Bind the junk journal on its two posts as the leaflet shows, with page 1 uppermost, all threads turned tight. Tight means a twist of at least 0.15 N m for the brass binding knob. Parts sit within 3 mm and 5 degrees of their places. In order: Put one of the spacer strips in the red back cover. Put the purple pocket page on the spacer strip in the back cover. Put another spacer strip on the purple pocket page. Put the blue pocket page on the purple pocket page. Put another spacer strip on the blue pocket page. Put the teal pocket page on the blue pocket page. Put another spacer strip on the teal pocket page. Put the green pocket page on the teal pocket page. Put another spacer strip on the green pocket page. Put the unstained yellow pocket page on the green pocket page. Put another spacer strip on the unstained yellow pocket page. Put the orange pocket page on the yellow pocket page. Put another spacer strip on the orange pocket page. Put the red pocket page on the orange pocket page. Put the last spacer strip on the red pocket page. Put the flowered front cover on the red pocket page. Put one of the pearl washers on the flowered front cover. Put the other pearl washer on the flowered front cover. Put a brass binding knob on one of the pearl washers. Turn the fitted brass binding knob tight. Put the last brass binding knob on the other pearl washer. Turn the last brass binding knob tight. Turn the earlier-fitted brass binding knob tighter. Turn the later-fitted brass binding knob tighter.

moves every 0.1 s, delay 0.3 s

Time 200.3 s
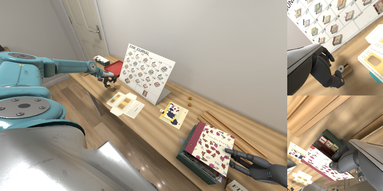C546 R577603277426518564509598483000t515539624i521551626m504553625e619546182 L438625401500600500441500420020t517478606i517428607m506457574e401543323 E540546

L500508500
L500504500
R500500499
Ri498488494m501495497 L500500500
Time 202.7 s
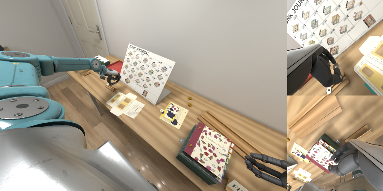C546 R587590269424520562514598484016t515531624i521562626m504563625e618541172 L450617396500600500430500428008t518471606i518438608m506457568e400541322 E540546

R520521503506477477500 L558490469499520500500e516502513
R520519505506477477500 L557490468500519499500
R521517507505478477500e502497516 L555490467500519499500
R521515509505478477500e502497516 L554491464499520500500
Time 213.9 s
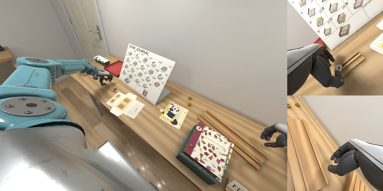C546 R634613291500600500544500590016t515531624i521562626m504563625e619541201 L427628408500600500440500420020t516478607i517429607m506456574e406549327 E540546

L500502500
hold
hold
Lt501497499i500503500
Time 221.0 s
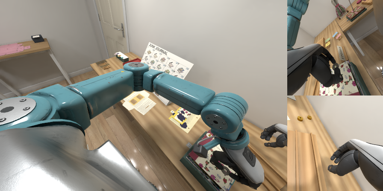C546 R634613291500600500544500590016t515531624i521562626m504563625e617541198 L560593262500600499424500565008t518470606i518438608m506455564e494554330 E540546

B502470575
B502470573
B501472569
B501475563
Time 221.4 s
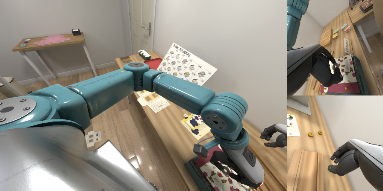C546 R634613291500600500544500590016t515531624i521562626m504563625e617541198 L560593262500600499424500565008t518470606i518438608m506455564e494554330 E540546

B501478556
B501481548
B501485538
B500489527
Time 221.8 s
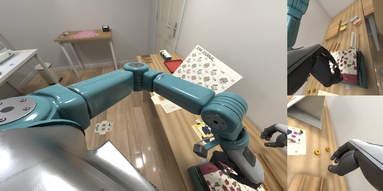C546 R634613291500600500544500590016t515531624i521562626m504563625e617541199 L560593262500600500424500565008t518470606i518438608m506455564e494554330 E540546

B500494516
hold
hold
hold
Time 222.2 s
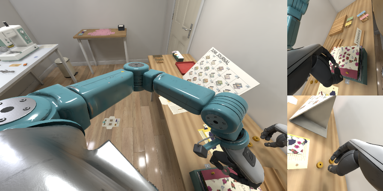C546 R634613291500600500544500590016t515531624i521562626m504563625e618541200 L560593262500600499424500565008t518470606i518438608m506455564e492554330 E540546

hold
hold
hold
E497499
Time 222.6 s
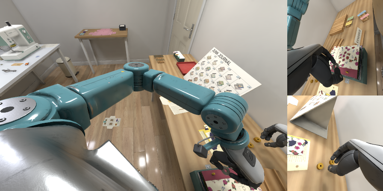C546 R634613291500600500544500590016t515531624i521562626m504563625e619541201 L560593262500600500424500565008t518470606i518438608m506455564e492554329 E540546

E482498
E456497
E425495
E395493
E371491
E354490
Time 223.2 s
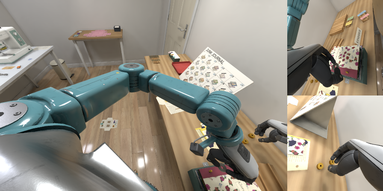C545 R629613301500600500538500593016t515531624i521562626m504563625e620541209 L557593266500600500419500559008t518470606i518438608m506455564e485554329 E536545

E346490
E347490
E358490
E378491
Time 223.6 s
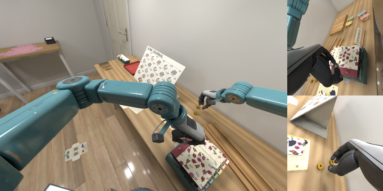C543 R576614356500600500487500599016t515531624i521562626m504563625e614542272 L531594290500600500401500511008t518470606i518438608m506455564e437555308 E506543

E404493
E437496
hold
hold
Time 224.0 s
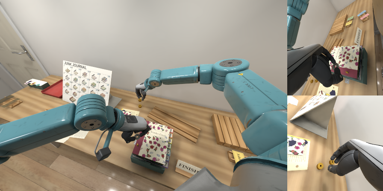C541 R485615376500600500430500572016t515531624i521562626m504563625e566543332 L489595296500600500414500450008t518470606i518438608m506455564e402556255 E470541

hold
hold
hold
hold
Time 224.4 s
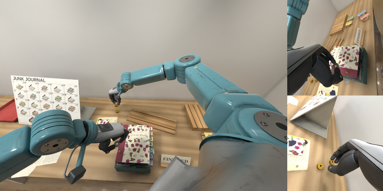C540 R454615370500600500417500555016t515531624i521562626m504563625e542543344 L474595293500600500426500432008t518470606i518438608m506455564e399556234 E457540

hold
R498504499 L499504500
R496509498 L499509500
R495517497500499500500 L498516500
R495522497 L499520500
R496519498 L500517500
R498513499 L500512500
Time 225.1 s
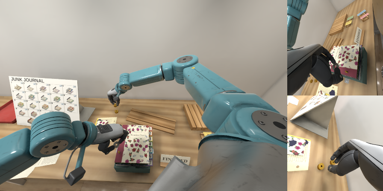C540 R452617369500600500416500555016t515531624i521562626m504563625e541544344 L474597293500600500427500432008t518470606i518438608m506455564e398557233 E457540

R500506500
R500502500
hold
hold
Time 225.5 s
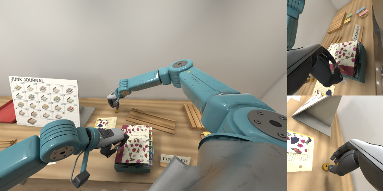C540 R451624368500600500416500554016t515531624i521562626m504563625e538548343 L474604292500600500427500432008t518470606i518438608m506455564e399561232 E457540

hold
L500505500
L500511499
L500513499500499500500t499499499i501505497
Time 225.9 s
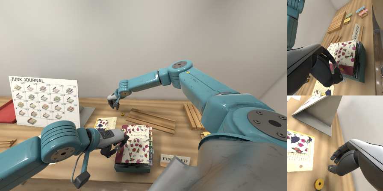C540 R451625368500600500416500554016t515531624i521562626m504563625e538549343 L473604292500600500427500432008t518470606i518438608m506455564e399562232 E457540

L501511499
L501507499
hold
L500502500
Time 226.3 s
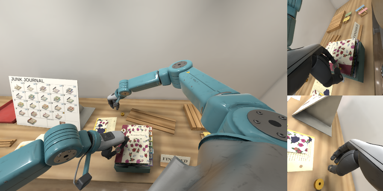C540 R451625368500600500416500554016t515531624i521562626m504563625e538549343 L473608292500600500427500432008t518470607i518438608m506455564e399564231 E457540

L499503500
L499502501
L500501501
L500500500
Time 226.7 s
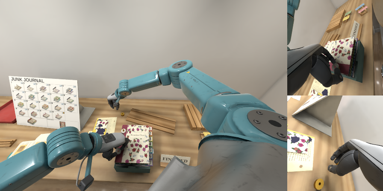C540 R451625368500600500416500554016t515531624i521562626m504563625e538549343 L474610292500600500427500431009t517470607i518439607m506455564e399565231 E457540

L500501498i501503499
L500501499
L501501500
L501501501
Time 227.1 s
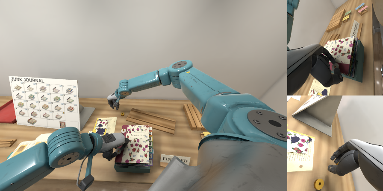C540 R451625368500600500416500554016t515531624i521562626m504563625e538549343 L474610292500600500427500431009t517470607i518439606m506455564e399565231 E457540

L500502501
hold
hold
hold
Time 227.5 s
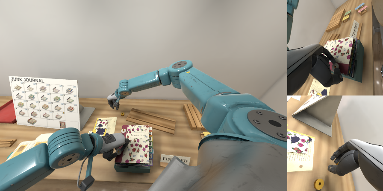C540 R451625368500600500416500554016t515531624i521562626m504563625e538549343 L474611292500600500427500431009t517470607i519439607m506455564e400566231 E457540

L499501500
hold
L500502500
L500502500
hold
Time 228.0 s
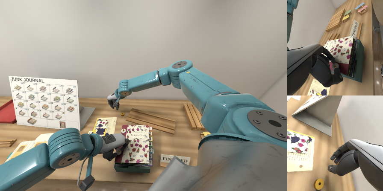C540 R451625368500600500416500554016t515531624i521562626m504563625e538549343 L474611292500600500427500431009t517470607i519439607m506455564e400566231 E457540

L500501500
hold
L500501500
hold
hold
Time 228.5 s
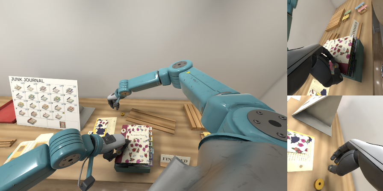C540 R451625368500600500416500554016t515531624i521562626m504563625e538549343 L474612292500600500427500431009t517470607i519439607m506455564e400566230 E457540

R505498497 Lt501498499i500502500
R512495494 Lt500499500i500501500
R522492489 Lt500501500i500499500
R528493486 Lt499502500
R521501489 Lt499503499i500498499
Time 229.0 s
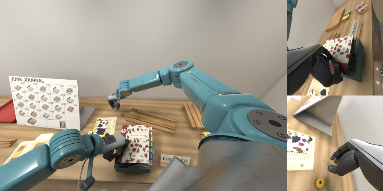C540 R452624367500600500416500554016t515531624i521562626m504563625e539549343 L474612292500600500427500431009t518470607i519438607m506455564e400566230 E457540

R510509495e505499500 Lt500503500i500497500
R502509498e499500500 L499500500t500507501i499492500m500501504
R500503500 L499498500t500505500m500500506
L500494500m500500506
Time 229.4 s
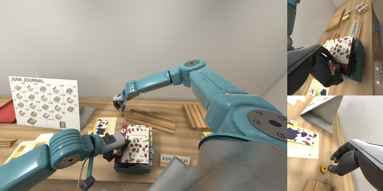C540 R461623363500600500416500554016t515531624i521562626m504563625e549548343 L474612292500600500427500431012t517473607i519437607m506455564e400566230 E457540

L500489500t500500499i499498501m500500505
L500476500m500501504
L496465500m500501503
L476466502
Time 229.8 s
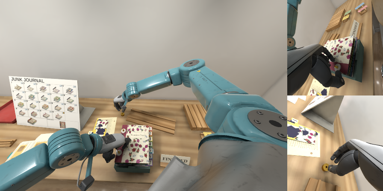C540 R462625363500600500416500554016t515531624i521562626m504563625e549548343 L473610292500600500427500431021t517478607i518429607m506456570e399566230 E457540

L453474504
L438482505
L433488505
L432490505
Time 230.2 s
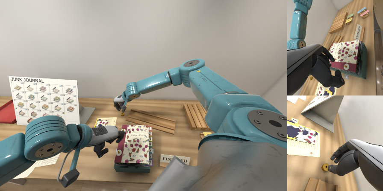C540 R462625363500600500416500554016t515531624i521562626m504563625e549548343 L466597293500600500427500431020t517478606i517429608m506457574e396559230 E457540

L432490505e488491479
L431491505e491490484
L432491506
L436492505
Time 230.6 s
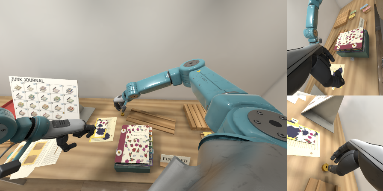C540 R462625363500600500416500554016t515531624i521562626m504563625e549548343 L438592295501600500427501431020t517478606i517429608m506457574e388555218 E457540

R500501500 L442493504
L457494503
L474496502
L488498502
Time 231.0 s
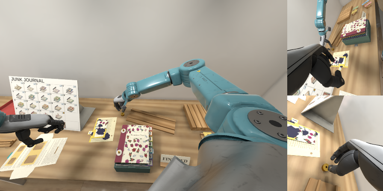C540 R462625363500600500416500554016t515531624i521562626m504563625e549548343 L410588297501600500427501431020t517478606i517429608m506457574e385552213 E457540

L496500501500500501500
hold
hold
hold
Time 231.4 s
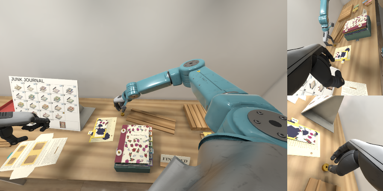C540 R462625363500600500416500554016t515531624i521562626m504563625e549548343 L399586298501600500427501431020t517478606i517429608m506457574e386550214 E457540

Rt500496501i500506501m500502501
Rt500483503i501521503m500513503
Rt500468501i502531501m501528502
Rt501465498i502534497m502537500
Rt501473497i501523496m502529498
Rt500486497m502516497
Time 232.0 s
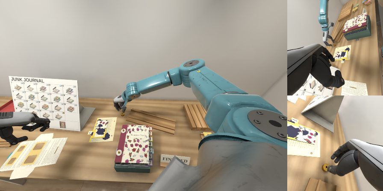C540 R462625363500600500416500554029t515525626i522571628m504567626e549548343 L399587298500600500427500432020t517478606i517429608m506457574e386550214 E457540

Rm501506498
hold
hold
hold
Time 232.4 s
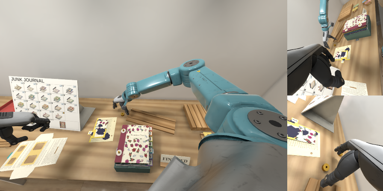C540 R462625363500600500416500554096t515490623i523604625m506604626e549548343 L399587298500600500427500432020t517478606i517429608m506457574e386550214 E457540

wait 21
Rt500504501i500499500m500498500
R501501500t500512501i500493500m500493500
R502501500t500516501i500489500m500488500
R502501499t500514500i501491499m500488500
R501501499500499500500t500512500i501490499m500488500
Rt500514500i500488500m500488500
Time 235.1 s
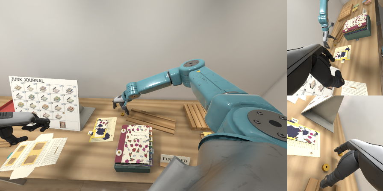C540 R462625363500600500416500554094t515493624i523601626m507603625e549548343 L399587298500600500427500432020t517478606i517429608m506457574e386550214 E457540

Rt500514500i500487500m500488500
Ri500487500m500488500
R500501500t500502500i500495500m500489500
Rt500501500i500495500m500495500
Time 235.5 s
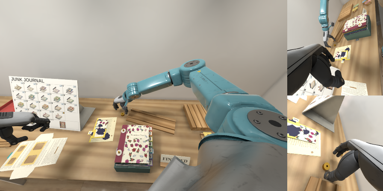C540 R462625363500600500415500553060t515511624i524586625m506587625e550548343 L399587298500600500427500432020t517478606i517429608m506457574e386550214 E457540

Rt500498500i500499500m500501500
Rt500504500i500497500m500499500
Rt500501500i500499500m500498500
R500501500t500502500m500498500
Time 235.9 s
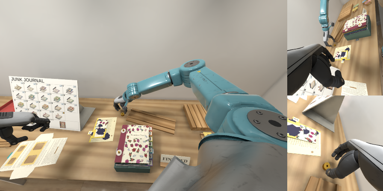C540 R463626363500600500415500553040t515519624i524574625m506574625e550548343 L399587298500600500427500432020t517478606i517429608m506457574e386550214 E457540

Rt500506499i500497500m500497499
R500501500t500501500i500499500m500499500
R500503500t500499500
R500505500i500501500
R500508500i500501500
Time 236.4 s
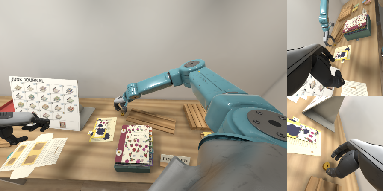C540 R463626363500600500415500553033t515523624i524571625m506572625e550548343 L399587298500600500427500432020t517478606i517429608m506457574e386550214 E457540

R500510500
R500510500
R500509500
R500508500
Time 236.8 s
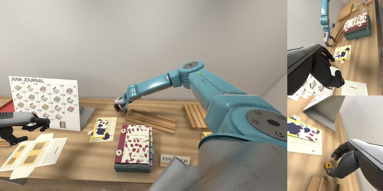C540 R463629363500600500415500553036t515521624i524572625m506572625e549549343 L399587298500600500427500432020t517478606i517429608m506457574e386550214 E457540

R500507501
R500506501
R500504500
R500502499
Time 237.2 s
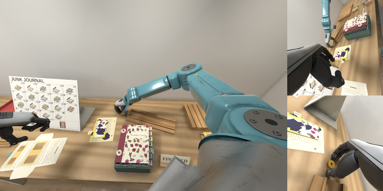C540 R462632363500600500415500553036t515521624i524572625m506572625e548551343 L399587298500600500427500432020t517478606i517429608m506457574e386550214 E457540

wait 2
Rt500504500i500496500m500495500
hold
Rt500505500i500496500m500495500
Ri500496500m500495500
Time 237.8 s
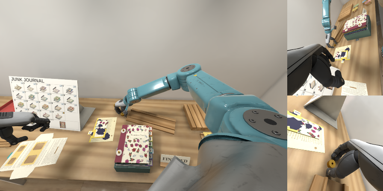C540 R462634363500600500415500553036t515521624i524572625m506572625e548552343 L399587298500600500427500432020t517478606i517429608m506457574e386550214 E457540

Rt501505500i500496500m500495500
Ri500496500m500495500
Rt501505500i500495500m500495500
Rt500506500i500495500m500495500
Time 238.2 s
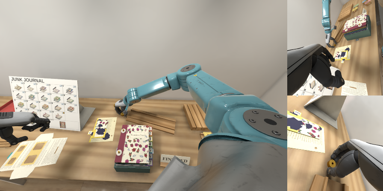C540 R462634363500600500415500553027t514524624i524566625m506565625e548552343 L399587298500600500427500432020t517478606i517429608m506457574e386550214 E457540

Rt500501500i500495500m500500499
Ri500497500m500501499
Rt501507498i499499499m500497499
Rt501512498i499498499m500495499
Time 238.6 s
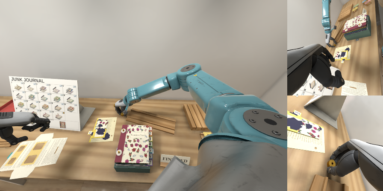C540 R462633363500600500415500553020t515526625i524561625m506560626e548552343 L399587298500600500427500432020t517478606i517429608m506457574e386550214 E457540

Rt501514497i499496499m500494499
Ri499495498
Ri499494498m499494498
hold
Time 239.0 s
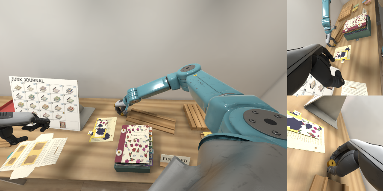C540 R462633363500600500415500553019t515527625i524561625m507560625e548552343 L399587298500600500427500432020t517478606i517429608m506457574e386550214 E457540

hold
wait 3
R500500500
R500496500
R500485500
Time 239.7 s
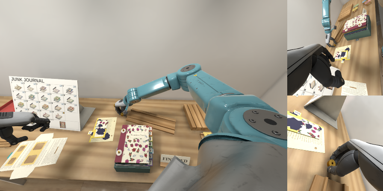C540 R462633363500600500415500553018t515527625i524561625m506559625e548552343 L399587298500600500427500432020t517478606i517429608m506457574e386550214 E457540

R500471500
R502461494500494500500
R505455482500485499500e516471501
R508454471500477499500
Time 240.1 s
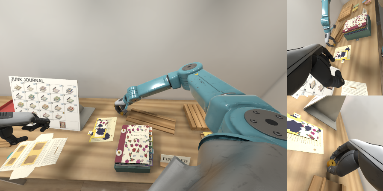C540 R462629363500600500415500553018t515527625i524561625m506559625e549551343 L399587298500600500427500432020t517478606i517429608m506457574e386550214 E457540

R509456464500470500500
R510460460499467500500
R510465459499467500500
R509471459499467500500 L500500500
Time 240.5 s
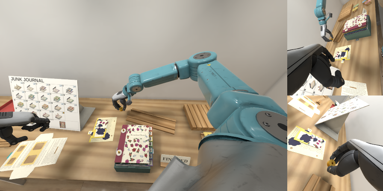C540 R465610354500600501405500531018t515527625i524561625m506559625e556540343 L400586298500600500427500432020t517478606i517429608m506457574e386550214 E457540

R509477460499466500500
R510482460499466500500
R510488459500466500500
R509497463500470499500e492499502
